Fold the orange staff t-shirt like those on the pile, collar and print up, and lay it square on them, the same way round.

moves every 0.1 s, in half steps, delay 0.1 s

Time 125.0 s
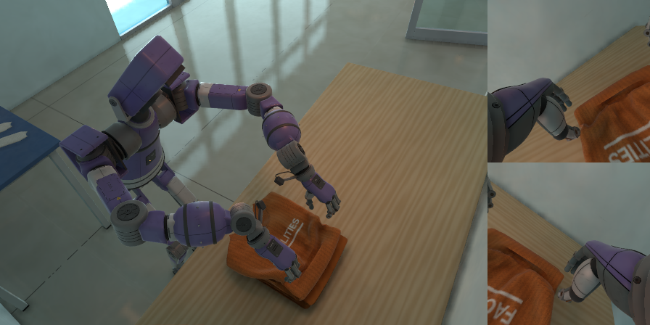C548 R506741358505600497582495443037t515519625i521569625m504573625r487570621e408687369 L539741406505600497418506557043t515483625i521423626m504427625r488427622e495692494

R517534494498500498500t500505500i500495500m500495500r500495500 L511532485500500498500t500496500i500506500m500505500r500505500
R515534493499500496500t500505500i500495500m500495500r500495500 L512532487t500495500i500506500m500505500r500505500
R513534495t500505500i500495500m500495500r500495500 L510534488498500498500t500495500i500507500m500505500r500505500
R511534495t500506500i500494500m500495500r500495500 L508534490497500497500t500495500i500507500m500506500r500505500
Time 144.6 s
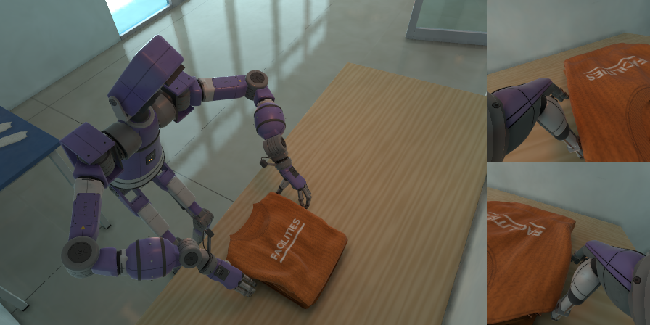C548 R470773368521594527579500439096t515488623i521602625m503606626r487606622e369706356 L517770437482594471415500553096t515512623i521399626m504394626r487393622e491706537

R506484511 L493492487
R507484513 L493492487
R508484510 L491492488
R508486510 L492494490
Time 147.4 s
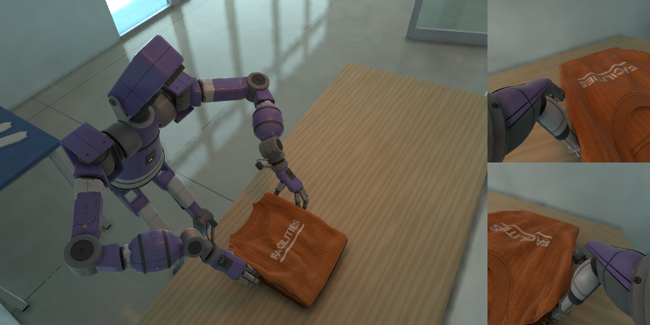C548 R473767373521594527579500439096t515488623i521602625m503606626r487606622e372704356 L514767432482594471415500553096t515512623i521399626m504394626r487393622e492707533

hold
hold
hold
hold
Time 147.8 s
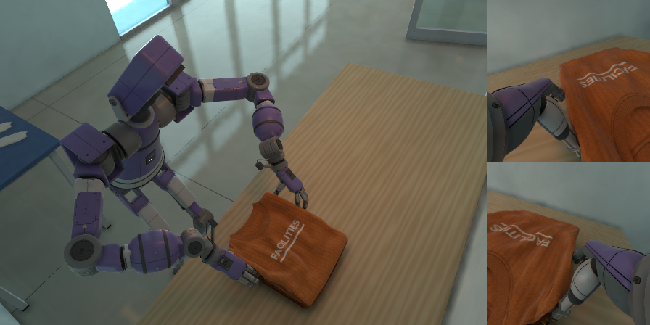C548 R473767373521594527579500439096t515488623i521603625m503606626r487606622e372704356 L514767432482594471415500553096t515512623i521399626m504394626r487393622e492707533

hold
hold
hold
hold
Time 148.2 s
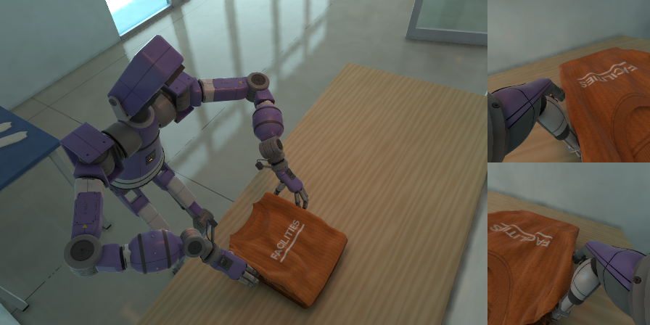C548 R473767373521594527579500439096t515488623i521603625m503606626r487606622e372704356 L514767432482594471415500553096t515512623i521399626m504394626r487393622e492707533

hold
R497500497 L503502503
R494502491 L506502507
R491504486 L509504514
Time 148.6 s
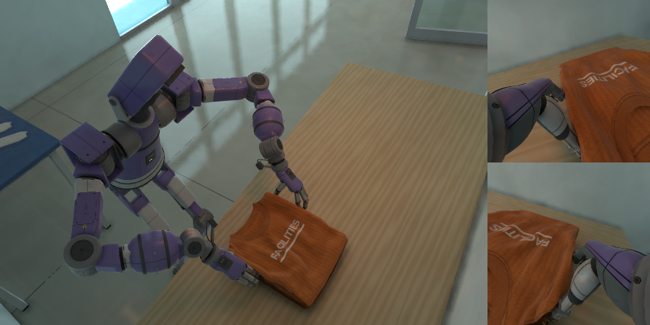C548 R472767372521594527579500439096t515488623i521603625m503606626r487606622e372704356 L514768433482594471415500553096t515512623i521399626m504394626r487393622e492707533

R488506482 L512506518
R485508479 L517506523e497492515
R482508473 L518504527e496490517
R481504471 L520500528e494490520
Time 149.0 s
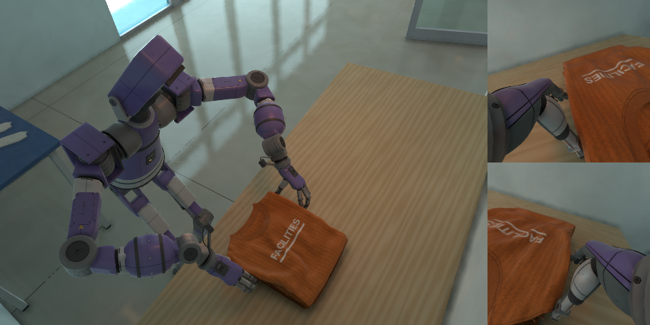C548 R470769368520594527579500439096t515488623i521603625m503606626r487606622e369704356 L517769437482594471415500553096t515512623i521399626m504394626r487393622e491706536

R479500470 L521496530
R480490472496498501500 L517488529503500497500
R482480473493498504500 L514480528507500494500
R485470477491498506500 L511470524509502494500
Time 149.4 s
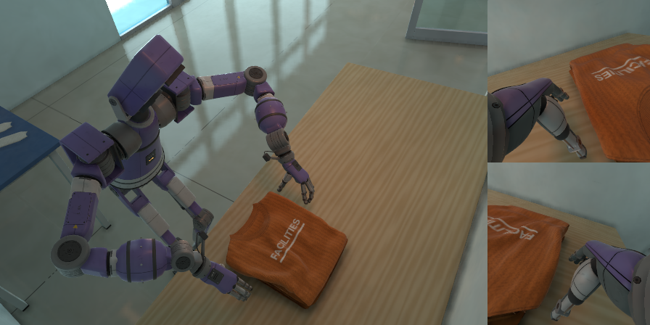C548 R465767361519595525580500439096t515488623i521603625m503606626r487606622e363702355 L522766444484595473415500553096t515512623i521399626m504394626r487393622e490703541

R486464483493498508500 L507464523509502494500
R487456486493498506500 L504456520509502494500
R488450492491498506500 L501452516507502496500
R491446496491500506500e493466497 L499446513507500496500
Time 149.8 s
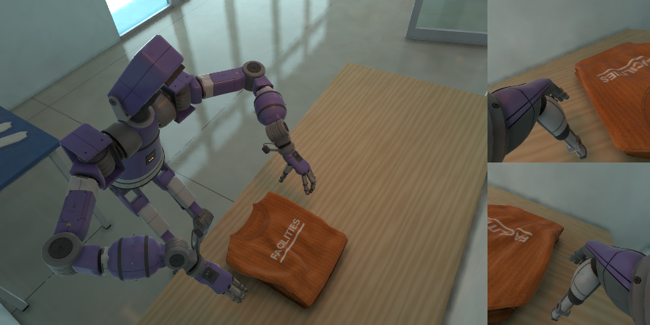C548 R462759358515597520580500441096t515488623i521603625m503606626r487606622e361698355 L523759448487597479416500554096t515512623i521399626m504394626r487393622e489700544

R491442498493500506500e498466498 L496444511509500496500
R494436501493498506500 L493440506509502494500
R495434507493498506500 L492434502509502494500e502474500
R496432511491498506500 L490432500509502494500e505470493
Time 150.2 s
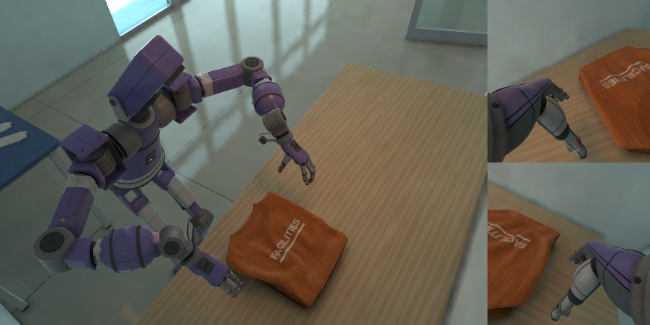C548 R460747358511598515581500441096t515488623i521604625m503606626r487606622e360692354 L522746450491598485416501554096t515512623i521399626m504394626r487393622e489696545

R499430513491498506500 L489432496509502496500e506470489
R501428516492498508500 L486430493509502496500
R504426520493498506500 L485428489507502494500
R505432523493498506500 L484432485509502494500
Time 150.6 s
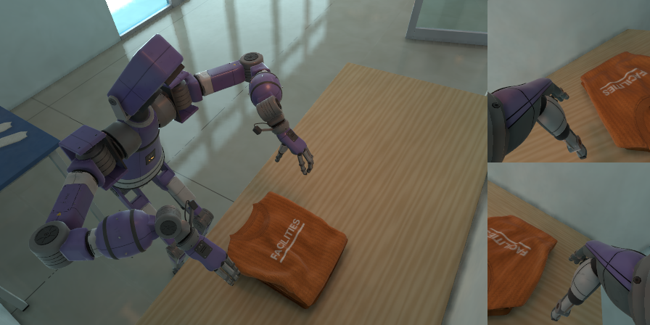C548 R460731360506599509581500442096t515488623i521604625m503606626r487606622e362685355 L519731450494599491417500555096t515512623i521399626m504394626r487393622e490690543

R507432523493498506500 L484432483509502496500
R509436523493500506500 L484436481507500496500
R509446523493500506500 L486446481507500496500
R511456520495498505500e517484502 L488456482505502497500e506472472
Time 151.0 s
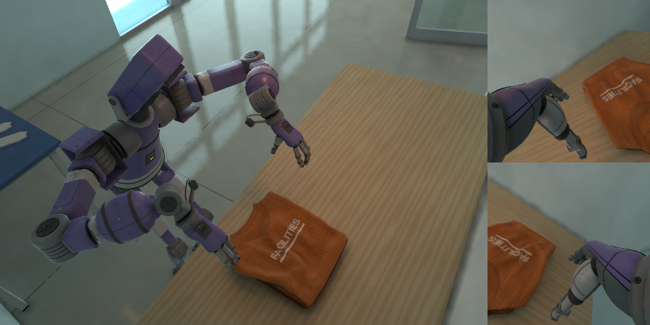C548 R461717365503600503582500443096t515488623i521604625m503606626r487606622e367679355 L516717446498600497417500556096t515512623i521399626m504394626r487393622e492684537

R510466516497498503500e522478507 L491468486503502497500
R507476513497500503500 L493476487503500497500
R504482509497500503500 L496484491
L497488495
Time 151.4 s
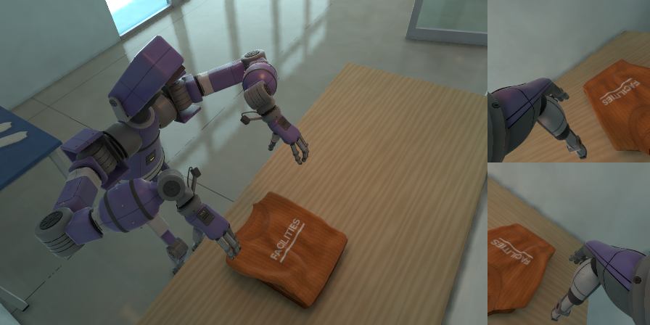C548 R463711368500600500582500443096t515488623i521604625m503606626r487606622e371674357 L514711443500600500417500556096t515512623i521399626m504394626r487393622e493680532

hold
hold
hold
hold
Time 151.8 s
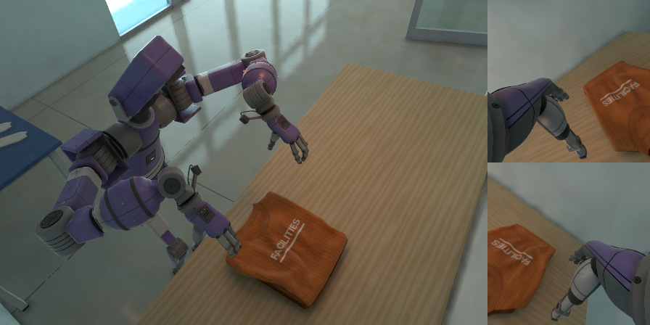C548 R463710369500600500582500443096t515488623i521604625m503606626r487606622e372673357 L514710443500600500417500556096t515512623i521399626m504394626r487393622e493680531

hold
hold
hold
hold
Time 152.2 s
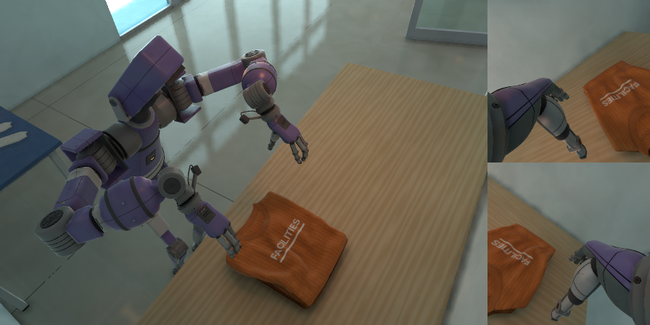C548 R463710369500600500582500443096t515488623i521604625m503606626r487606622e372673357 L514710443500600500417500556096t515512623i521399626m504394626r487393622e493680531

hold
hold
hold
hold
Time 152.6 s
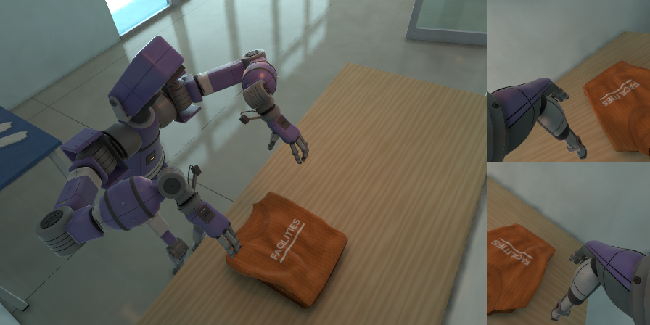C548 R463710369500600500582500443096t515488623i521604625m503606626r487606622e372673357 L514710443500600500417500556096t515512623i521399626m504394626r487393622e493680531

hold
hold
hold
hold
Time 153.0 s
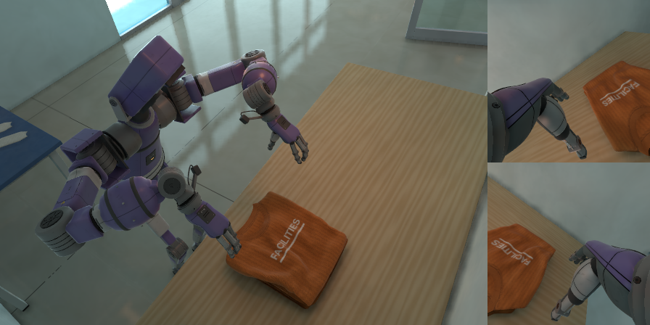C548 R463710369500600500582500443096t515488623i521604625m503606626r487606622e372673357 L514710443500600500417500556096t515512623i521399626m504394626r487393622e493680531

hold
hold
hold
hold
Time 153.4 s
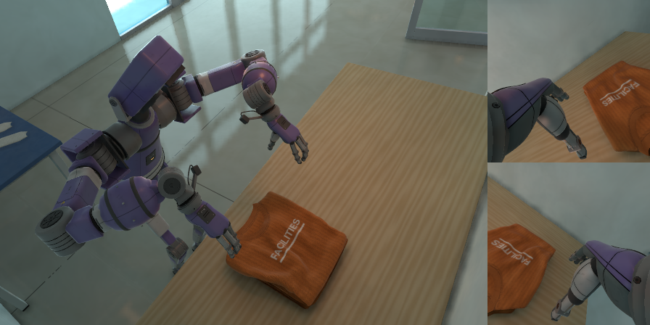C548 R463710369500600500582500443096t515488623i521604625m503606626r487606622e372673357 L514710443500600500417500556096t515512623i521399626m504394626r487393622e493680531

hold
hold
hold
hold
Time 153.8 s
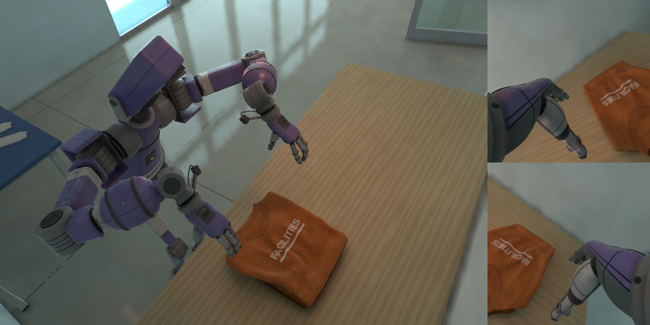C548 R463710369500600500582500443096t515488623i521604625m503606626r487606622e372673357 L514710443500600500417500556096t515512623i521399626m504394626r487393622e493680531

hold
hold
hold
hold
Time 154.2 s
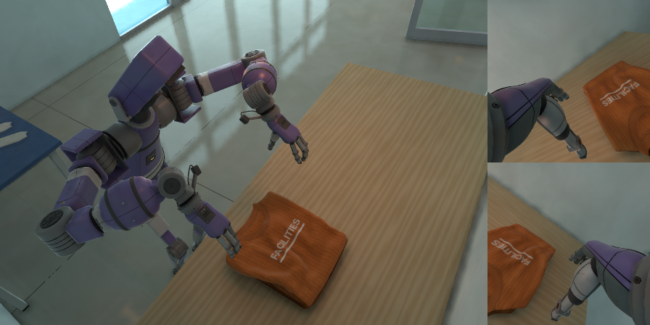C548 R463710369500600500582500443096t515488623i521604625m503606626r487606622e372673357 L514710443500600500417500556096t515512623i521399626m504394626r487393622e493680531

hold
hold
hold
hold
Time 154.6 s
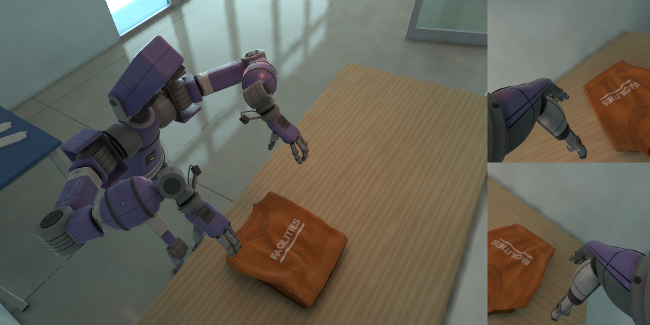C548 R463710369500600500582500443096t515488623i521604625m503606626r487606622e372673357 L514710443500600500417500556096t515512623i521399626m504394626r487393622e493680531

done
